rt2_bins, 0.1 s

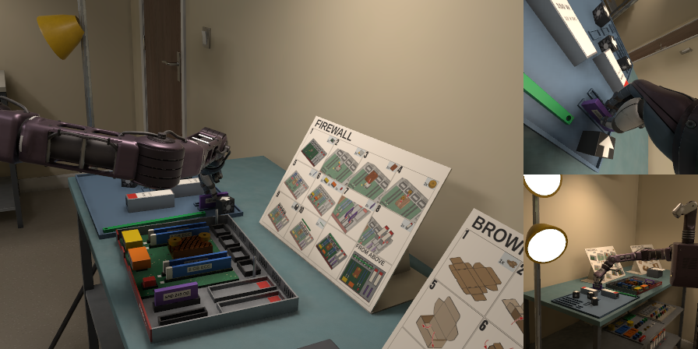R 588 -221 43, 28 -13 -95, 41 91 0, 5, tips 13 29 104, 20 47 106, 6 47 105, -8 34 51, -18 33 46. Base. Camera -286 -1088 554, 73 59 -34, 64 -77 4

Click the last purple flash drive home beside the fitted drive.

0 128 128 136 128 128 128 255 128 128 128 128 128 128 128 128 128 128 128 128 128 128 128 128 128 128
